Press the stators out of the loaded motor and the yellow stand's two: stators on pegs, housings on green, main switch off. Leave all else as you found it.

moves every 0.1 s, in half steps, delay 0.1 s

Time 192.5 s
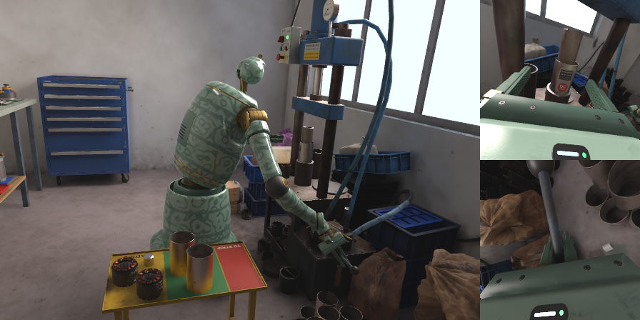C516 R626704558556575465418555485014e545616564 L576604745598496481481500402108e457595786

R495566509515498508500
R497526506
hold
hold
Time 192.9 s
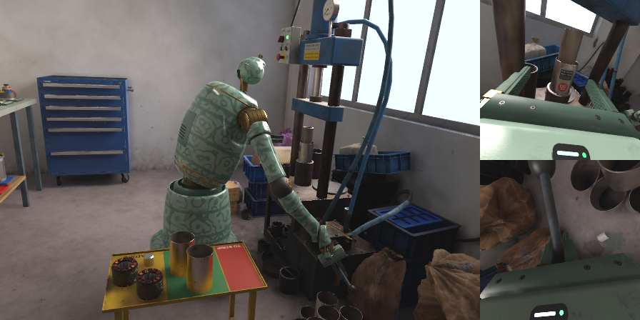C516 R626715559553581474416553493014e548617569 L576604745598496481481500402108e457595786

hold
hold
hold
R499506504
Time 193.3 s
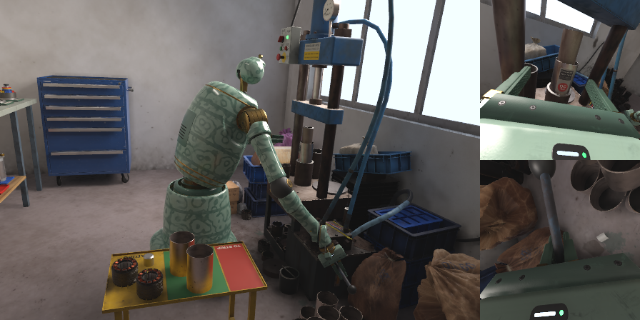C516 R626715559553581474415553492013e548617569 L576604745598496481481500402108e457595786

hold
hold
hold
hold
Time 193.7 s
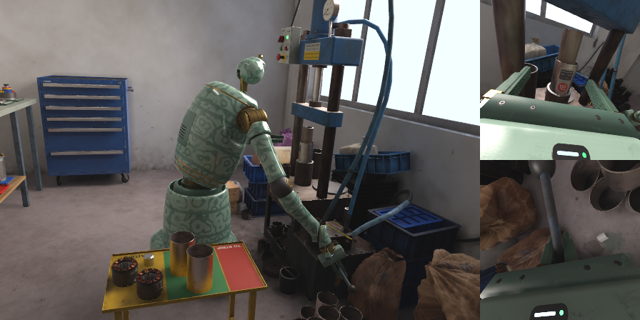C516 R626715559553581474415553492013e548617569 L576604745598496481481500402108e457595786

hold
hold
hold
hold
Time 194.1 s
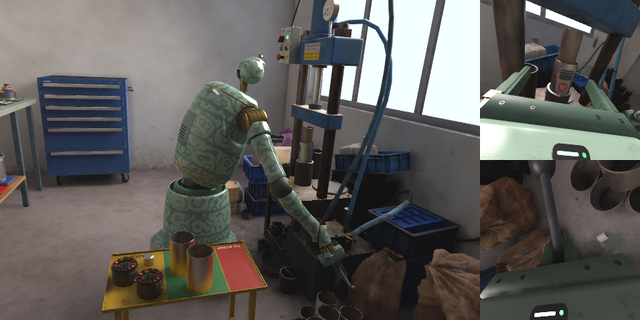C516 R626715559553581474415553492013e549617569 L576604745598496481481500402108e457595786

hold
hold
hold
hold
